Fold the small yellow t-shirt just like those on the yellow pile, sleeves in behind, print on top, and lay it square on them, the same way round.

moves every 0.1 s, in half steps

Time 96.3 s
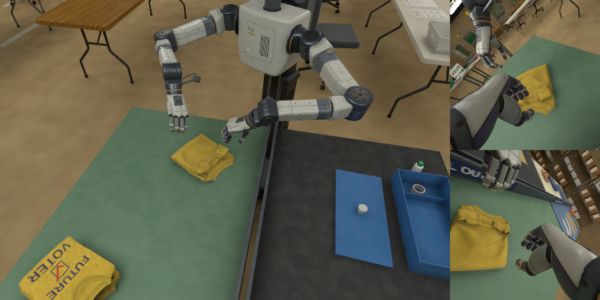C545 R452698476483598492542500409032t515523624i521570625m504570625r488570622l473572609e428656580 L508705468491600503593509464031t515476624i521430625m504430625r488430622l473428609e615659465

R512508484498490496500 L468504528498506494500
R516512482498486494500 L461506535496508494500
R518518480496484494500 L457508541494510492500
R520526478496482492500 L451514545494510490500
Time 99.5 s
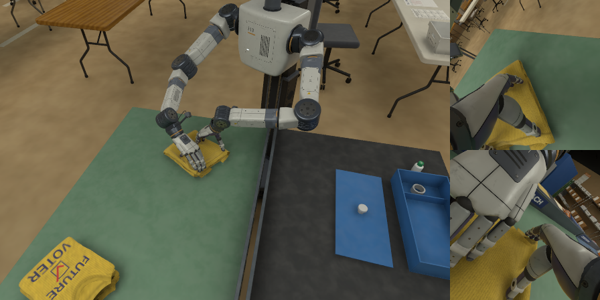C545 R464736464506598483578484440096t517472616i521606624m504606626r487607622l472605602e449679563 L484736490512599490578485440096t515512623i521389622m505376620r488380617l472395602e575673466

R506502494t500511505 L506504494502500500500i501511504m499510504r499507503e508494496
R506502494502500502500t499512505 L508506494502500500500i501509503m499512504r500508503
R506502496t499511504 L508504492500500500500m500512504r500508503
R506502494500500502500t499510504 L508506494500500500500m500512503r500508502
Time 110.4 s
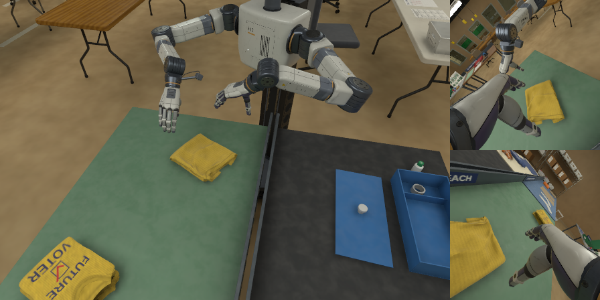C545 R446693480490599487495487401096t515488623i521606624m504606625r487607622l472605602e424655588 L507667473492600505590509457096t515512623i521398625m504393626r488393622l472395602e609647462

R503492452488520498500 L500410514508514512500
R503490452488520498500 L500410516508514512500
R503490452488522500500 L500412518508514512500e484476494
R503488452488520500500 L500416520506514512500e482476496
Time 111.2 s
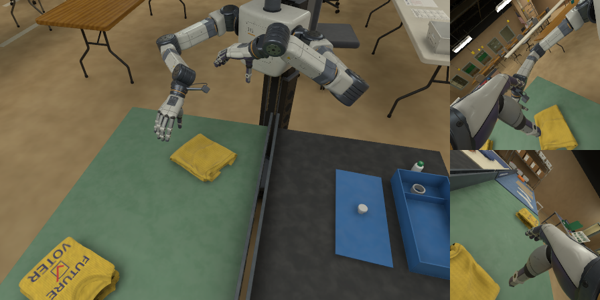C545 R448690461487596476468473409096t515488623i521606624m504606625r487607622l472605602e433658573 L507633481478596518578528444096t515512623i521398625m504393626r488393622l472395602e602639460

R501490466492514500500 L498448522506508508500
R502496470492512500500 L500458522506508508500
R502496474494512500500 L500464518504508508500
R502496478496510500500 L500468516504506506500
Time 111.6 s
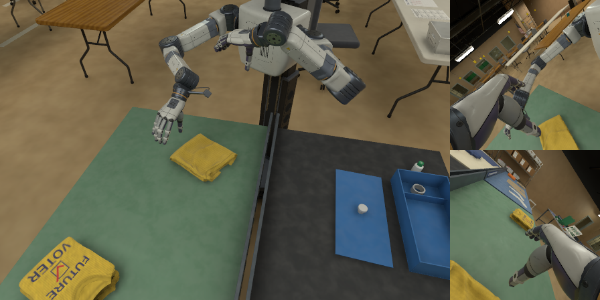C545 R448688454485595472460469414096t515488623i521606624m504606625r487607622l472605602e437658567 L507623486474594523572535440096t515512623i521398625m504393626r488393622l472395602e599637460

R502496480496508500500 L498474514502506504500
R502496482496508500500 L500478512502504504500
R502498486496508500500 L500482512502504504500
R502498488496506500500 L500484510502504504500
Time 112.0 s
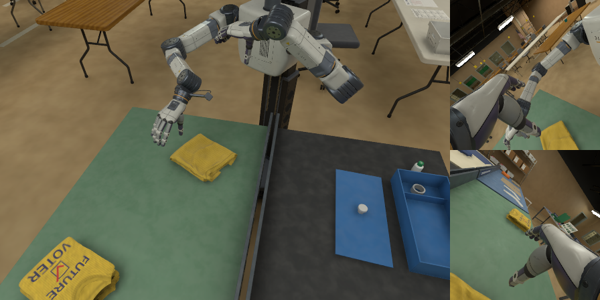C545 R449687450484594471454467417096t515488623i521606624m504606625r487607622l472605602e440659563 L507619488472593525569538438096t515512623i521398625m504393626r488393622l472395602e597636460

L500490506
hold
hold
hold
L500500500
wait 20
R498500502 B500500501
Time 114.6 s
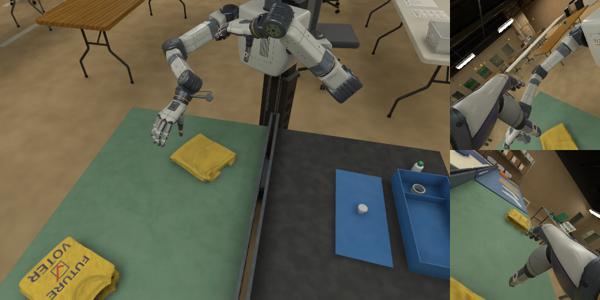C545 R449687450483594470453466418096t515488623i521606624m504606625r487607622l472605602e440659563 L507617489471592526568539438096t515512623i521397625m504393626r488393622l472395602e596635460

R494500504 B500500502
R492500506500502500500 B500500504
R490500506 B500500505
R488500508500502500500 B500500506
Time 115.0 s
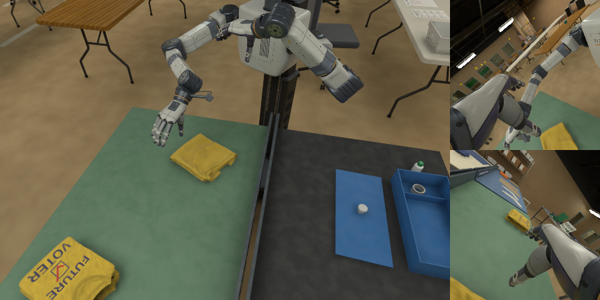C545 R449687449483594470454466418096t515488623i521606624m504606625r487607622l472605602e440659562 L508617489471592526569539438096t515512623i521397625m504393626r488393622l472395602e598635460

R484500512500504500500 B500500507
R484500514 B500500508
R482500514500504500500 B500500509
R478500516500504500500 B500500510
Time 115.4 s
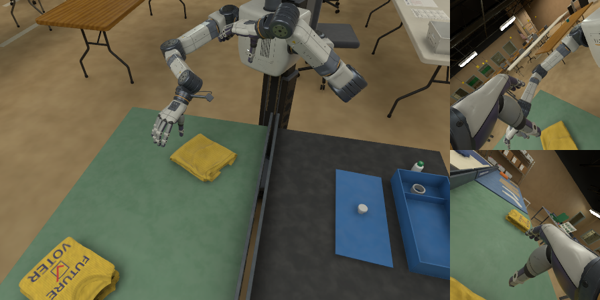C545 R449687449483594470454466418096t515488623i521606624m504606625r487607622l472605602e439659562 L510617488470592525570539440096t515512623i521397625m504393626r488393622l472395602e601635461

R474500518500506500500 B500500511
R472500520500506500500 B500500512
R472500522500506500500e482492520 B500500513
R470500524500506500500e480492524 B500500514
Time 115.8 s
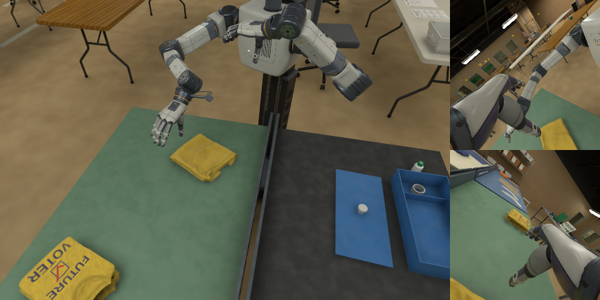C545 R449687449483594470453466418096t515488623i521606624m504606625r487607622l472605602e437659561 L514617486469592524572539442096t515512623i521397625m504393626r488393622l472395602e606635463

R468498524500506500500 B500500515
R466500527500506500500 B500500516
R462500529500508500500 B500500517
R462500531502508500500 B500500518
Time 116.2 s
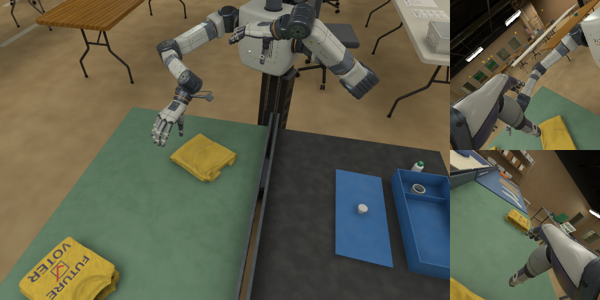C545 R449687449483594470454465418096t515488623i521606624m504606625r487607622l472605602e434659561 L520617484468592522575539446096t515512623i521396625m504393626r488393622l472395602e612635466

R462500531502508500500 B500500519
R460500533500508500500 B500500520
R456500533500508500500 B500500520
R457500535500508500500 B500500520
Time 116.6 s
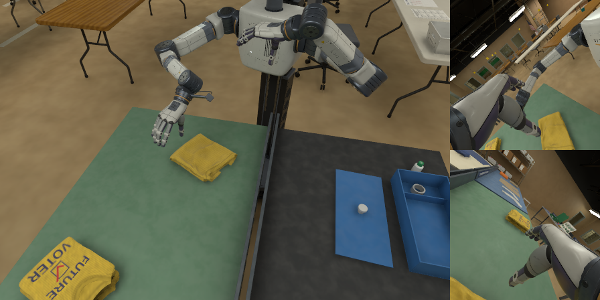C545 R449687449483594470454466418096t515488623i521606624m504606625r487607622l472605602e432660559 L526617482467592520578539450096t515512623i521396625m504393626r488393622l472395602e620635469

R455502537500510500500e477496534 B500500521
R455500537500510500500e475492536 B500500522
R453500537500510500500 B500500523
R453500537500510500500 B500500523
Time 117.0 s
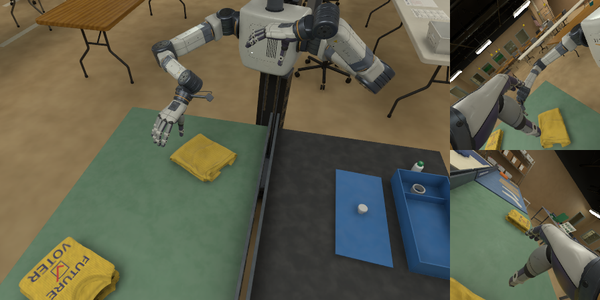C545 R449687449483594470454465418096t515488623i521606624m504606625r487607622l472605602e429659558 L533617480466592518581539456096t515512623i521396625m504393626r488393622l472395602e628635474

R451500539500510500500 B500500523
R449500541500510500500 B500500523
R449500541500510500500 B500500524
R449500541502510500500 B500500524
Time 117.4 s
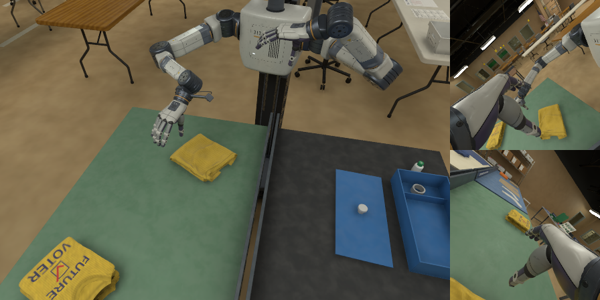C545 R449687449483594470454465418096t515488623i521606624m504606625r487607622l472605602e427660557 L542617479464592515584539462096t515512623i521396625m504393626r488393622l472395602e637635479

R449500541502510500500e477492540 B500500525
R449500541500512500500e475492544 B500500525
R449500541500512500500e477492542 B500500524
R449502543500510500500 B500500524
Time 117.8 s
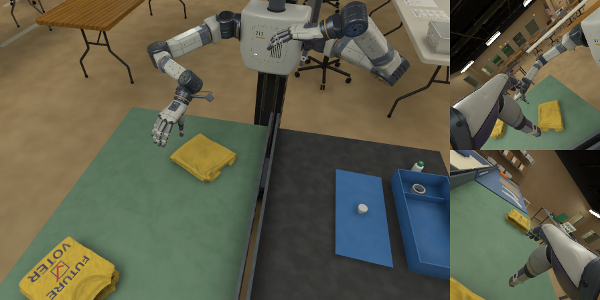C545 R449687449483594470454466418096t515488623i521606624m504606625r487607622l472605602e425658555 L551617478463592513587539469096t515512623i521396625m504393626r488393622l472395602e645635485

R447500541500510500500 B500500525
R449500541500510500500 B500500525
R449500541500510500500 B500500525
R449500541500510500500 B500500524
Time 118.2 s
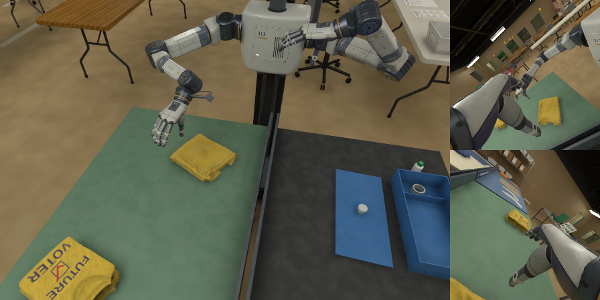C545 R449687449483594470454465418096t515488623i521606624m504606625r487607622l472605602e423658554 L560617478462592510589539476096t515512623i521396625m504393626r488393622l472395602e653635492

R449500541500512500500 B500500524
R451500539502512500500 B500500523
R451500539502510500500 B500500523
R451500539500510500500e481484542 B500500523
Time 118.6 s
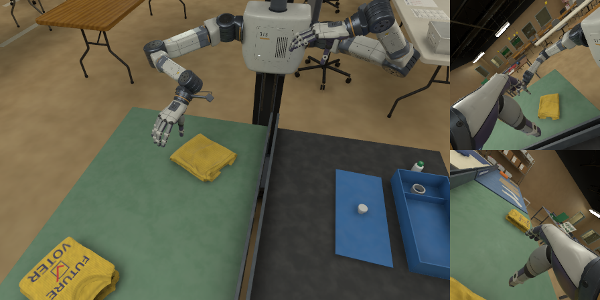C545 R449687449483594470454466418096t515488623i521606624m504606625r487607622l472605602e422657553 L567617478462592507590539481096t515512623i521396625m504393626r488393622l472395602e660635500

R453500539500510500500 B500500523
R455498537500508500500 B500500522
R455500535500508500500 B500500521
R455500535500510500500 B500500521
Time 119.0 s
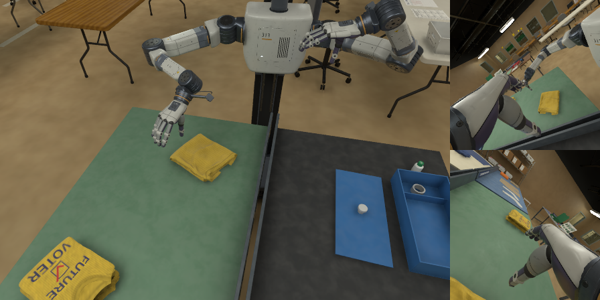C545 R449687449483594470454466418096t515488623i521606624m504606625r487607622l472605602e421654553 L576617479461592504591539488096t515512623i521396625m504393626r488393622l472395602e667635507

R457500535500510500500 B500500520
R458500533500508500500 B500500519
R460502531500508500500 B500500519
R462500531500508500500 B500500518
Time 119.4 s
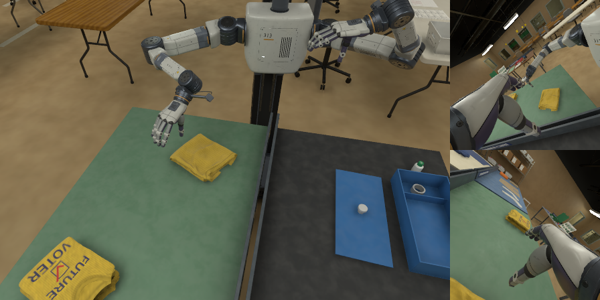C545 R449687449483594470454466418096t515488623i521606624m504606625r487607622l472605602e420652553 L583617481461592502592539494096t515512623i521396625m504393626r488393622l472395602e672635514

R464500529500508500500 B500500517
R464500527500506500500 B500500516
R468500524502506500500 B500500515
R470500524502506500500 B500500515
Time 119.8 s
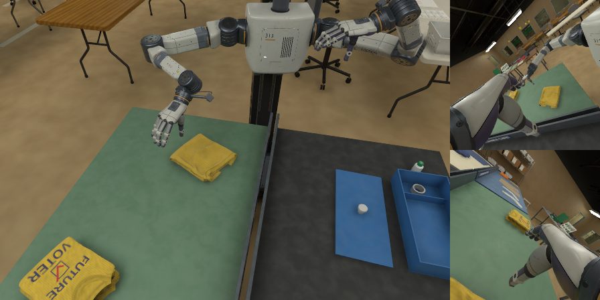C545 R449687449483594470454465418096t515488623i521606624m504606625r487607622l472605602e420650552 L588617482461592500592539498096t515512623i521396625m504393626r488393622l472395602e676635520

R470500522500506500500 B500500514
R472500520500506500500 B500500512
R474500518500506500500 B500500511
R478500516500504500500 B500500510
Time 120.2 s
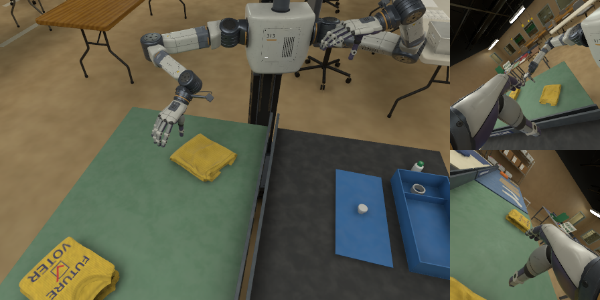C545 R449687449483594470454466418096t515488623i521606624m504606625r487607622l472605602e420648552 L593617484461592499592539502096t515512623i521396625m504393626r488393622l472395602e678635524

R480500514500504500500 B500500509
R482500514 B500500508
R484500512500502500500 B500500507
R488500510500502500500 B500500506
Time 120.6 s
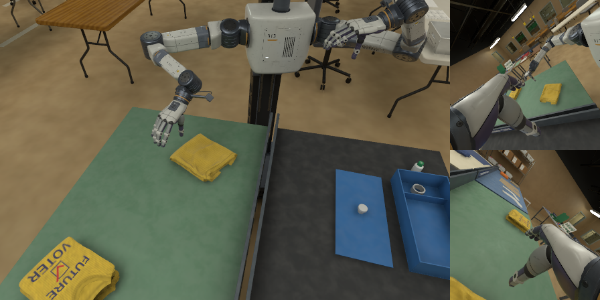C545 R449687449483594470454466418096t515488623i521606624m504606625r487607622l472605602e420646553 L596617484461592498592539504096t515512623i521396625m504393626r488393622l472395602e680635527

R490500508 B500500505
R492500506500502500500 B500500504
R494500502500502500500 B500500503
R496500502
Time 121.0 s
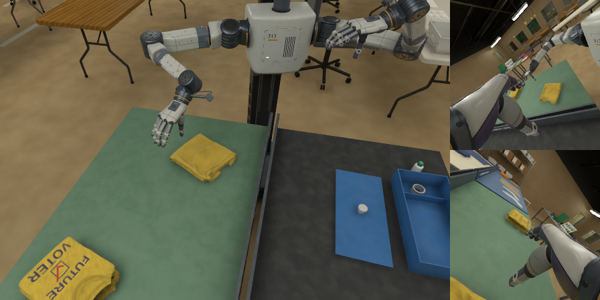C545 R449687449483594470454466418096t515488623i521606624m504606625r487607622l472605602e420646552 L597617485461592497592539505096t515512623i521396625m504393626r488393622l472395602e681635529

hold
hold
hold
R498500490
R496500478
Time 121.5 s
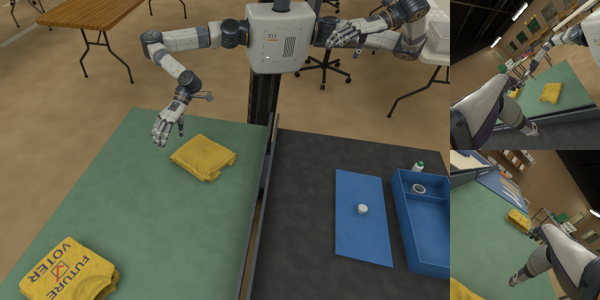C545 R449687449483594470454466418096t515488623i521606624m504606625r487607622l472605602e420646552 L598617485461592497592539506096t515512623i521396625m504393626r488393622l472395602e681635529

R493500466498500502500
R491500458
R487500446496502502500
R485500436496502502500
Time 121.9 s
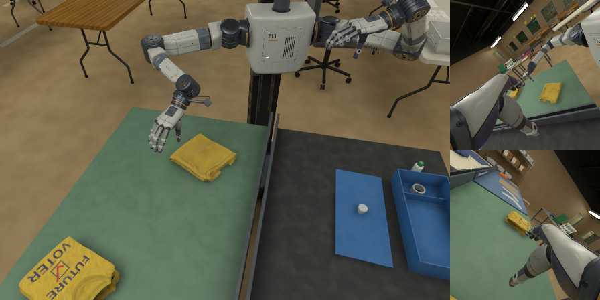C545 R447687440482593469454464419096t515488623i521606624m504606625r487607622l472605602e422648546 L598617485461592497592539506096t515512623i521396625m504393626r488393622l472395602e681635529

R483502426496502502500
R481500418494502502500
R481500414494502504500
R481500414494502504500
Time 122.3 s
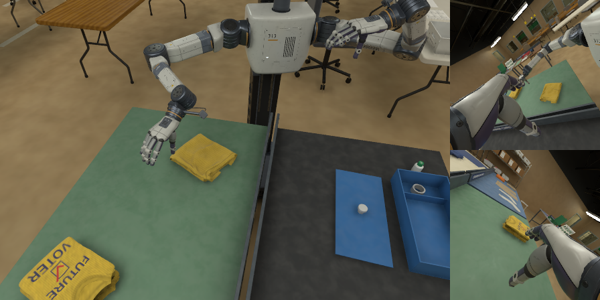C545 R443687424480592467453461421096t515488623i521606624m504606625r487607622l472605602e427653535 L598617485461592497592539506096t515512623i521396625m504393626r488393622l472395602e681635529

R483500422494502504500e531512446
R483498430e529506452
R485500442496502502500
R489500452496502502500
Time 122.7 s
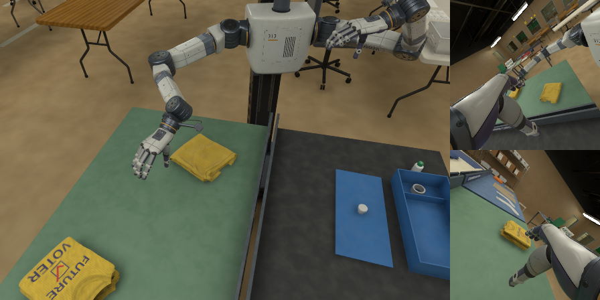C545 R440687411479591465453459422096t515488623i521606624m504606625r487607622l472605602e433655525 L598617485461592497592539506096t515512623i521396625m504393626r488393622l472395602e681635529

R491500462
R494498472496500502500
R498500486
R498500496
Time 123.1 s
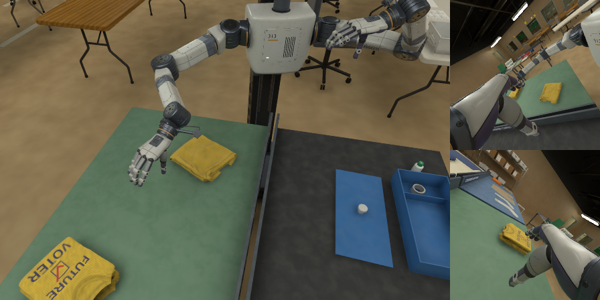C545 R439687403477590463453456423096t515488623i521606624m504606625r487607622l472605602e436656520 L598617485461592497592539506096t515512623i521396625m504393626r488393622l472395602e681635529

hold
hold
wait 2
R496500502 B500500501
R492500504500502500500 B500500503
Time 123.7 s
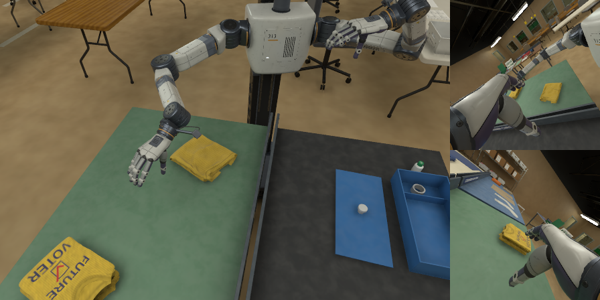C545 R438687403477590463453456423096t515488623i521606624m504606625r487607622l472605602e436656520 L598617485461592497592539506096t515512623i521396625m504393626r488393622l472395602e681635529

R488500508 B500500504
R484500510500502500500 B500500505
R480500512500504500500 B500500507
R476500514 B500500509
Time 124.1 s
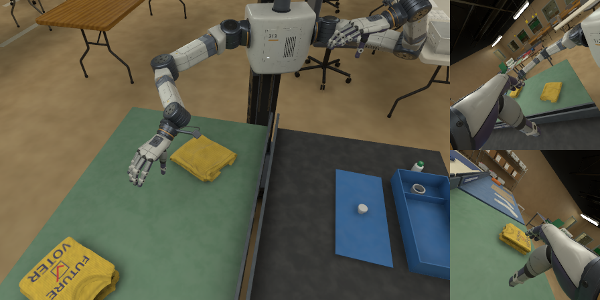C545 R438687403477590463453456423096t515488623i521606624m504606625r487607622l472605602e436656520 L599617486461592497592539507096t515512623i521396625m504393626r488393622l472395602e682635531

R472498518500504500500 B500500510
R468498522500506500500 B500500511
R464500525500506500500 B500500512
R460502525500506500500 B500500514
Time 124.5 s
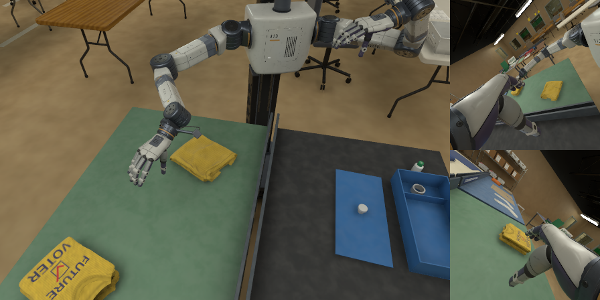C545 R438687403477590463453456423096t515488623i521606624m504606625r487607622l472605602e435656520 L604617487461592495592539511096t515512623i521396625m504393626r488393622l472395602e684635535

R456500527500506500500 B500500515
R454500529500506500500 B500500516
R452500533502508500500 B500500517
R449500535502508500500 B500500518
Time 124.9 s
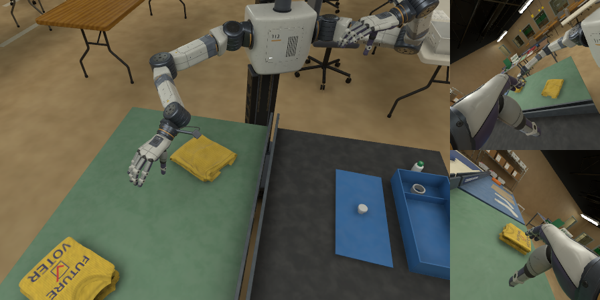C545 R438687403477590463453456423096t515488623i521606624m504606625r487607622l472605602e435654520 L608617490462592493591539515096t515512623i521396625m504393626r488393622l472395602e687635542

R447500535500508500500 B500500519
R443500537500508500500 B500500520
R441500539500510500500 B500500521
R439498541500510500500 B500500522
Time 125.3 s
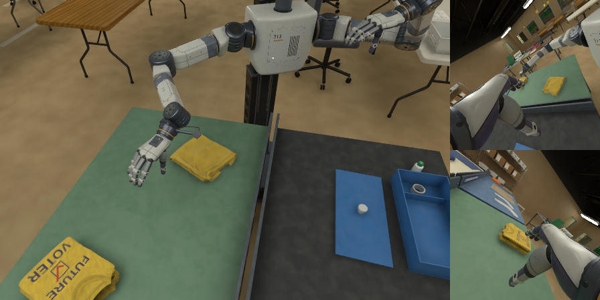C545 R438687403477590463453457423096t515488623i521606624m504606625r487607622l472605602e435652520 L615617493462592491590539520096t515512623i521396625m504393626r488393622l472395602e690635550

R439500541500510500500 B500500522
R437500543500510500500 B500500523
R435500543500510500500 B500500523
R433500545500510500500 B500500524
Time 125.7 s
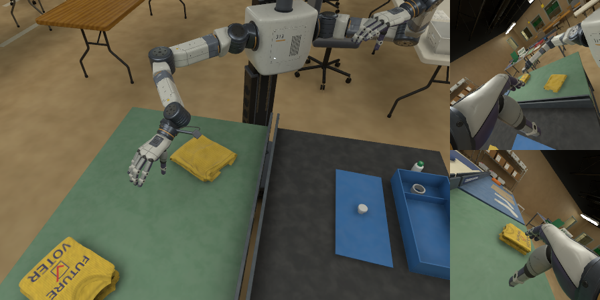C545 R438687403477590463453456423096t515488623i521606624m504606625r487607622l472605602e435648519 L623617498463592488588539527096t515512623i521396625m504393626r488393622l472395602e693635559

R433500545500510500500 B500500524
R431500547500510500500 B500500524
R431500545500510500500 B500500524
R431500545500512500500 B500500524
